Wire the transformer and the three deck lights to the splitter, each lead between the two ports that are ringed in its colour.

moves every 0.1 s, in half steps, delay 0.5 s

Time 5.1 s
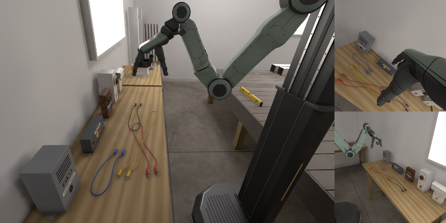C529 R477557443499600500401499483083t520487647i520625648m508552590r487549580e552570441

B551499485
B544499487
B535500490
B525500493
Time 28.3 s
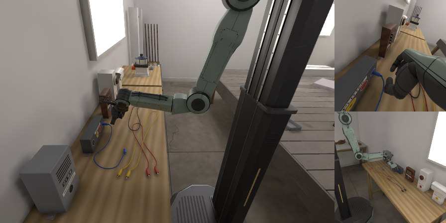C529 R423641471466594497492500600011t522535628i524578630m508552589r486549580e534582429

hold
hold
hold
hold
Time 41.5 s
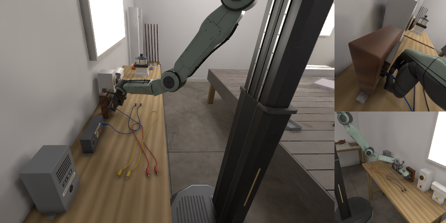C529 R411648519471596497487500599000t524541629i525567631m508554575r486552567e507568453

Rt501505497i501495497
Rt501506497i501494497
Rt501510495i501490494
Rt502514494i503488493
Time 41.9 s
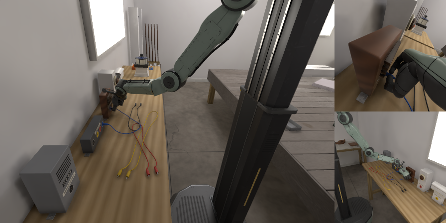C529 R411648519471596497487500599000t524541629i525567631m508554575r486552567e507568453

R497500499
R493500497t502515493i503486492
R488498493t502516491i499482488
R488498493t504519489i500480486m500500499r500501499
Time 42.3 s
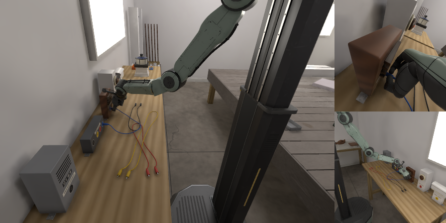C529 R411648519471596497487500599000t524541629i525567631m508554576r486551568e507568453

R489498495t505522487i505478485
R485498496t505524485i505476483
R484498494t506526483i506474480
R483498492500498500500t506527483
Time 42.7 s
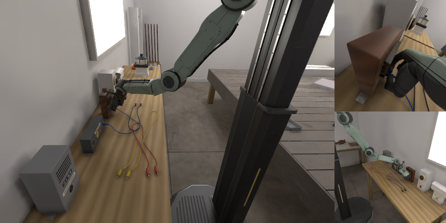C529 R410648519471596496487500599000t522543629i524567631m508554576r486551568e506567453

R480498492
R478496493
R480496492
R477496491
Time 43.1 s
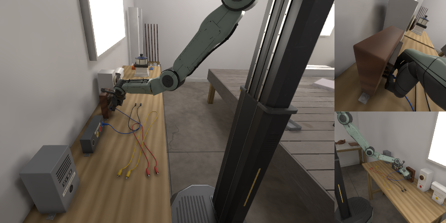C529 R409648519471596496487500599000t522543629i525567631m508554576r486552567e505566453

Rt504526483
hold
hold
hold
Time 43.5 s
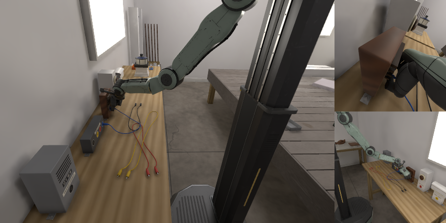C529 R408648519471596496487500599000t522543629i524567631m508554575r486552567e504565454

hold
hold
hold
hold
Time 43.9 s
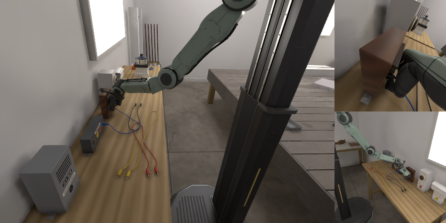C529 R408648519471596496488500599000t521543628i524567632m508554575r486552567e503565454

hold
hold
hold
hold
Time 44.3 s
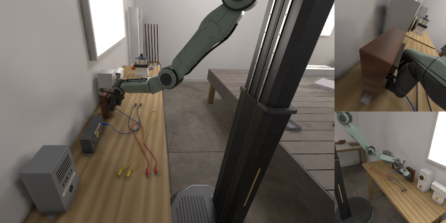C529 R408648519471596496488500599000t521543628i524568632m508554575r486552567e503565454

R489500495
R499502498
R503502501
R504502499
